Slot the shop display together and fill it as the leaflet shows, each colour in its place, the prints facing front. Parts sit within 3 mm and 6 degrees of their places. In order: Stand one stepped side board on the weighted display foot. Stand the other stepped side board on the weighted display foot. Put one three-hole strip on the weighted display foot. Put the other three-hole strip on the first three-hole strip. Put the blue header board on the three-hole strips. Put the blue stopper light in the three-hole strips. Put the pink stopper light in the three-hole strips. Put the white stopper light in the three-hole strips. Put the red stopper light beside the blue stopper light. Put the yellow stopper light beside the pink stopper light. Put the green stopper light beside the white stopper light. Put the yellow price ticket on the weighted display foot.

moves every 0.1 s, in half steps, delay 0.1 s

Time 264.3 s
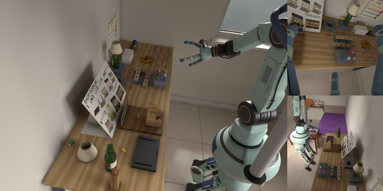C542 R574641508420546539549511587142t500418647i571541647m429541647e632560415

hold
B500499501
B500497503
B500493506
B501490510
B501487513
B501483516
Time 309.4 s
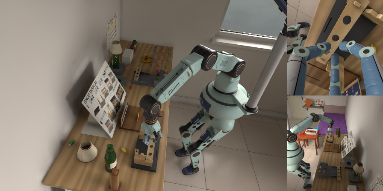C542 R525708405511599497402511517019t500482647i515509647m485509647e579614457

R515446556493498510500
R501470574491500513500
R493488588493504514500
R485500598495506515500
R484504601495506515500
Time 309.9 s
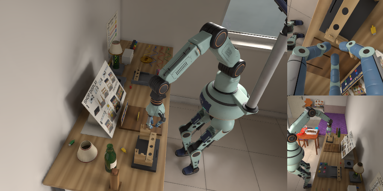C542 R526698424499599490402501518019t500482647i515509647m485509647e587592470

R485506604496506518500
R485506604497506521500
R485506604498506521500
R486506602499506520500
R483506603502504519500
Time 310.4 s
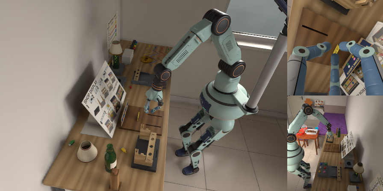C542 R522700452481597486404484523019t500482647i515509647m485509647e592581485

R483506603505504518500
R483506603505504516500
R484506601508502515500
R484506601509502513500
R484506601510502512500
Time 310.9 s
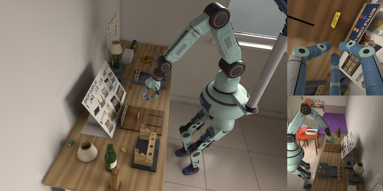C542 R517701480465593491408468525019t500482647i515509647m485509647e593577496

R483506603511502510500
R484506601513502506500
R482506600513502504500
R480506604513500502500
R481506607512500499500
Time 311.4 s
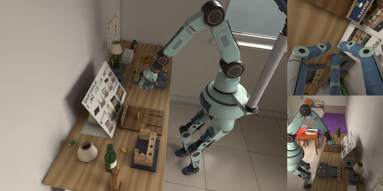C542 R512703508459591501411460522019t500482647i515509647m485509647e591577505

R483506603511502496500
R481506602510502494500
R481506602509500491500
R481506602509500491500
R481506602507500490500
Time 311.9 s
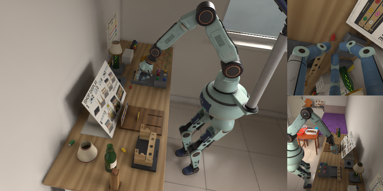C542 R507704537465593509409464519019t500482647i515509647m485509647e587582515

R481506602503502488500
R480506599502502487500
R481512598503500486500
R483520594499500484500
R486528587497500483500
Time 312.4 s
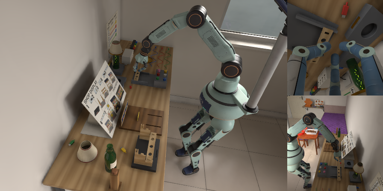C542 R503707565477597511405475518019t500482647i515509647m485509647e580591528

R489538577495498482500
R492546572493496483500
R493550564493496483500
R494546553494494486500
R495536538493492488500
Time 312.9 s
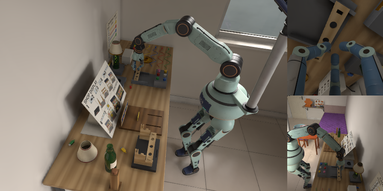C542 R501719585493600504402493517019t500482647i515509647m485509647e571611543

R497520521494494490500
R500508509498496495500
hold
hold
hold
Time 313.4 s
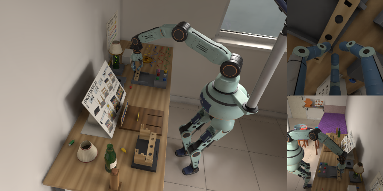C542 R501722589499600501401499512019t500482647i515509647m485509647e568622548

R499520502
R499536502
R500544500498500499500
R498540499
R500530500
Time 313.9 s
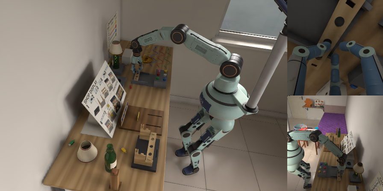C542 R501730589500600500401500513019t500482647i515509647m485509647e567626549

R500516500
hold
hold
Rt500505500i495497500m505497500
hold
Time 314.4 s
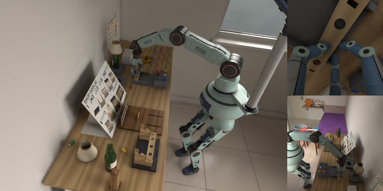C542 R500733589500600500401500513019t500482647i515509647m485509647e566629549

Rt500505500i494497500m505497500
Rt500500499i494496499m501499499
Rt500500499i494496499
Ri494495499
Rt500505498i496497497m505497498
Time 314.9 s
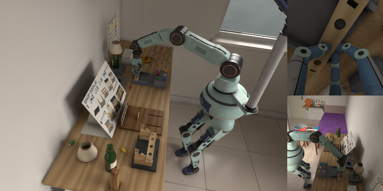C542 R500733589500600500401499513009t500484647i508505648m489507647e566629549

Rt500511495i491493493m512493494
Rt500516492i486490488m517490489
Rt500516492i483489487m517490489
Ri484489488
hold
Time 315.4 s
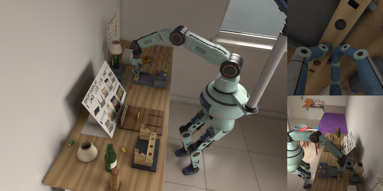C542 R500733589500600500401499513003t500486646i505505645m494505645e566629549

hold
R500488500
R500474500
R500458500502502501500
R500446496
R502434479505504507500
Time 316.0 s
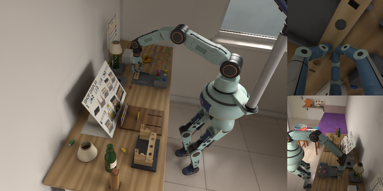C542 R500728589499600501401499513003t500486646i505505645m494505645e567626549

R506432461507506512500
R509430442510504516500
R509432427509502518500
R514444418506502519500
R516458412506502519500
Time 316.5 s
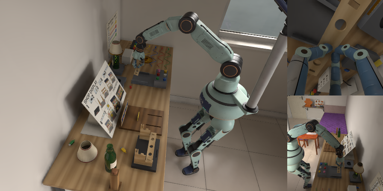C542 R502709576487599508402486516003t500486646i505505645m494505645e575601537

R522474406504500515500
R523486402502498514500
R525492399500498513500
R527494400498500513500
R527496400497500512500
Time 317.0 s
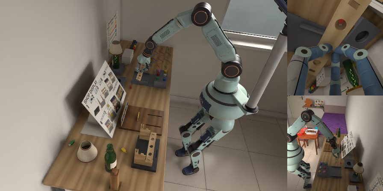C542 R507702550471595512406470515003t500486646i505505645m494505645e585584522

R526496397494498513500
R526496397493498510500
R526494397492498507500
R525494399488498505500
R525496399487498503500
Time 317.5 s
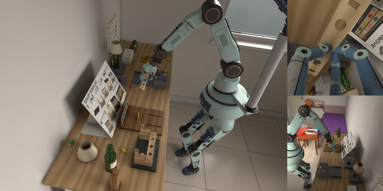C542 R513701522461592507410460516003t500486646i505505645m494505645e592577510

R525496399488498501500
R524494396487498498500
R524494396487498494500
R524494396489498490500
R523494395490496488500
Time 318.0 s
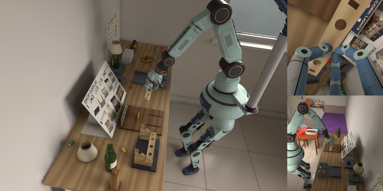C542 R520700494461592497409462519003t500486646i505505645m494505645e597574501

R523494395491496487500
R522496397493496483500
R519496398495496482500
R513498397496496480500
R506500396499496479500
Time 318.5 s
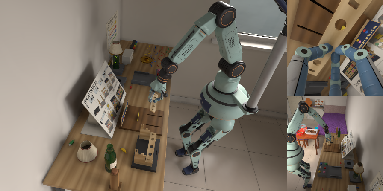C542 R527698465473596490405476518003t500486646i505505645m494505645e598574492

R497502396501496480500
R490504397503496481500
R482508395504496482500
R475510396504498482500
R472512397505500485500
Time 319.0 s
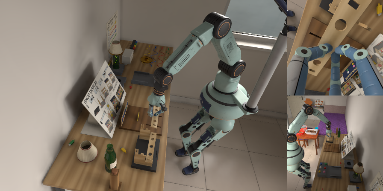C542 R526699437492599492401493515003t500486646i505505645m494505645e590585478

R472512397506500487500
R472512402505500489500
R471514414504502493500
R466520437503504495500
R467524459502504496500
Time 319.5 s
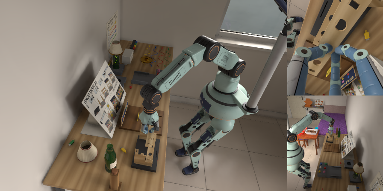C542 R519702410504600498401504515003t500486646i505505645m494505645e580607461

R473520478
R483514489
R493506496
R496502498499500502500
hold
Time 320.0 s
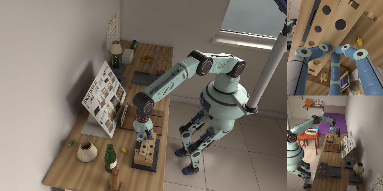C542 R513707404506600499402506517003t500486646i505505645m494505645e576621456

hold
hold
R497502501
R495506502499498497500
R493510501
R493510501499500497500
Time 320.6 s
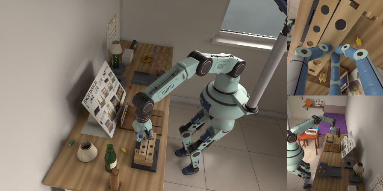C542 R512708404506600498402506516003t500486646i505505645m494505645e575622456

R497508501
R500512500
R500512500
R500510500
R500508500
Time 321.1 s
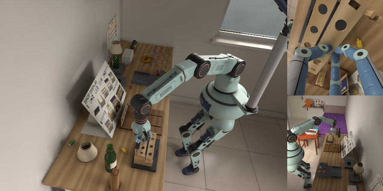C542 R511711405507600498402508516003t500486646i505505645m494505645e574626456

R500512500
R500514500
R498500499
R498494499
hold
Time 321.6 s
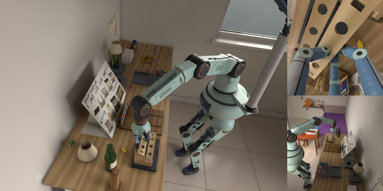C542 R511712405508600498402508516000t500491644i505502645m494502644e574626456

hold
hold
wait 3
Rt500504498i492496495m506498496
Rt500498501i500500499m499501501
hold
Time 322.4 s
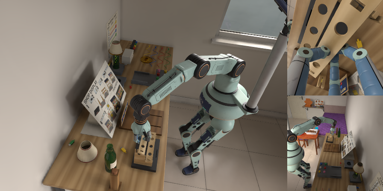C542 R511711404507600498402508516000t500491644i505502645m493502644e574626456

Rm499501500
hold
Rt500506497i492495495m508496495
Rt500511494i485492490m515493490
Rt500512494i484491490m515492490
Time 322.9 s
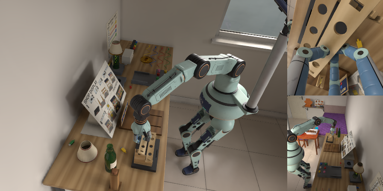C542 R511711404507600498402508516000t500490645i505502644m493502644e574626456

Rt500504498i493496496m506498497
Rt500508496i488494492m511495493
R502502501502498496500m512495493
R502504501504498493500t500504498i493497496m507498497
R503506499502498492500
R501504498502500492500t500505498i492496496m508498497
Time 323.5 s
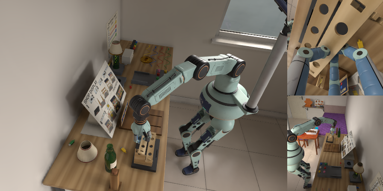C542 R512712405510600499402510516000t500491645i505501644m493502644e573629455

R502504501502500492500t500501502i499501502m501502502
R502504501502498492500m502501502
Rt500503501i498500501m503500501
Rt500506500m504499500
R500500500t500505498i494497497m506497497
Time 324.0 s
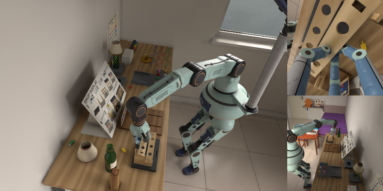C542 R512713405516599500402516515001t500490647i506503647m493504647e572638454

Rt500510494i487493492m513493492
Rt500515490i480489486m519489486
Ri481489486
Rt500508494i488493491m511494491
Rt500498498i500500497m500500497
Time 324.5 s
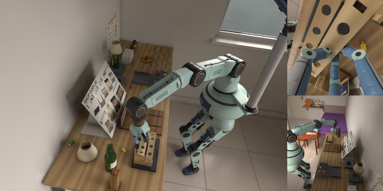C542 R512713405516599501402516515000t500493646i505503647m494503647e572638454

Rt500494500i507504500m494504500
Rt500494501
hold
Ri503502501m498502501
hold
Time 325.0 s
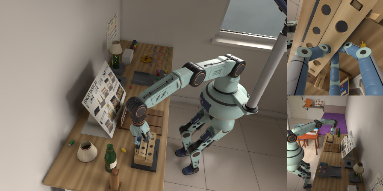C542 R512713405516599500402516515010t500486646i511506646m489506646e572638454

hold
hold
R498500499t500495500i504503500m495503500
R496500500
R496500500m496502500
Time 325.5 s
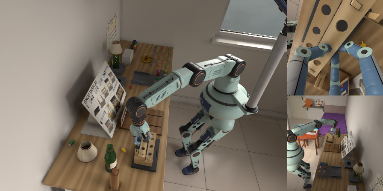C542 R512713405516599501402516515014t500485647i513507647m487507647e571638454

R496500500t500499500
R497498501
R500494500
R500488500
R500482500
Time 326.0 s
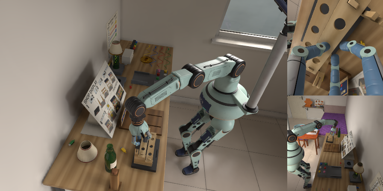C542 R511712405516599500402516515022t500481647i516510647m484509647e571640454

R500478500
R503478499
R503484499
R500494500
hold
